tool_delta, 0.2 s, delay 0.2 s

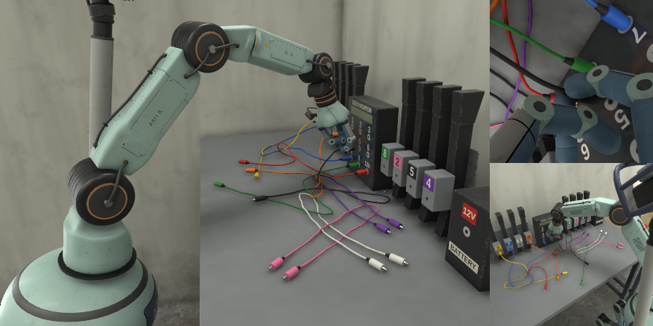R 265 355 1062, 33 94 2, 94 -33 9, 14, tips 0 28 103, 8 -1 134, -9 -1 135. Base. Camera 447, -2 33 94, 100 6 0

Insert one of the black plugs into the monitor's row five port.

R500510504500500500501t500500500i483497488m517499489 B500500500
